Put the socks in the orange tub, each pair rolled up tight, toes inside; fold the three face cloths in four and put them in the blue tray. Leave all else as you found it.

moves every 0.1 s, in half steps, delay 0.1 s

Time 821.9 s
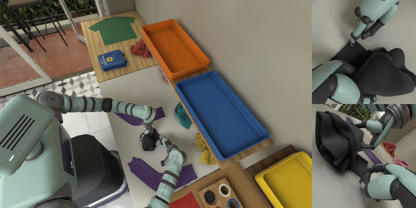C559 R519728315494598517464482592000t528565579i524590602m505534554e496679225 L488721321446563444441424472014t513473605i518447605m503446605e430696366

R503462470499504501500
R498458456497516508500i500502500
R494456443497524514500
R492456437496526517500i500501500
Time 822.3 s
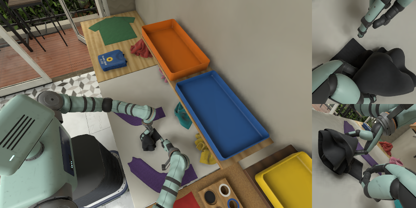C559 R520720308492598516470482594000t528565579i524591602m505534554e497675217 L488721321446563444441424472014t513473605i518447605m503446605e430696366

R492456437496528517500
R492456437498528515500
R492464450498522513500e490464450
R495480477e498478480
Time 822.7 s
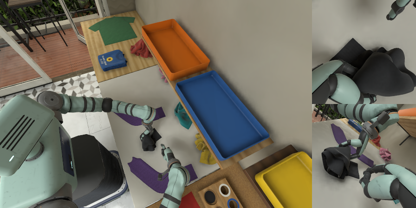C559 R519711294484597517493482598000t528565579i524592602m505534554e494668200 L488721321446563444441424472014t513473605i518447605m503446605e430696366

Re501496501
hold
hold
hold
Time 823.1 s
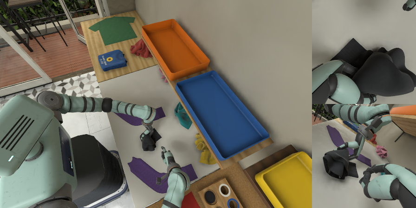C559 R518709291482597517497482598000t528565579i524592602m505534554e493665197 L488721321446563444441424472014t513473605i518447605m503446605e430695366

hold
R497496500t500497505m500500502
Rt498483517i497499501m500498513
Rt493452527i495497502m499516541
Rt489440522i494495503m499541548
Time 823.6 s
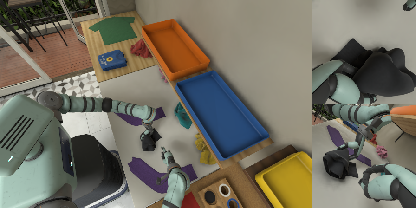C559 R518709291482597517497482598000t527561585i524592602m505533557e493665197 L488721321446563444441424472014t513473605i518447605m503446605e430695366

Rt489446510i496497502m499552537
Rt491465499i498499501m500538514
Rt494479496m500518501
Rm500512498
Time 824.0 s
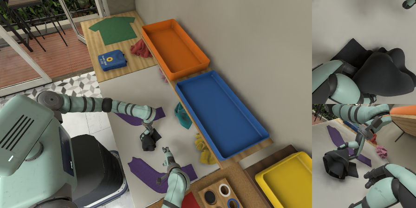C559 R518709291482597517497482598070t516500606i518589604m504578607e493665197 L488721321446563444441424472014t513473605i518447605m503446605e430695366

hold
hold
hold
hold
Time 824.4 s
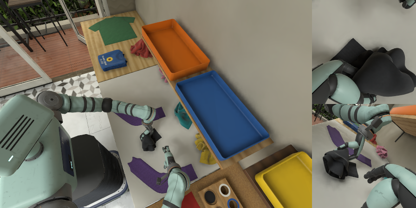C559 R518709291482597517497482598080t513489603i518589604m504590605e493665197 L488721321446563444441424472014t513473605i518447605m503446605e430695366

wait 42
R488496505501514507500
R480496510504526513500
R475498512505530517500
R475498512505530517500
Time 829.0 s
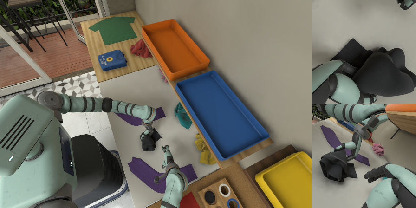C559 R516709292479596520508481598080t513489603i518589604m504590605e493664195 L488721321446563444441424472014t513473605i518447605m503446605e430695366

R477496510505530514500
R477498510505530514500
R477498510504530516500
R474498510505530517500
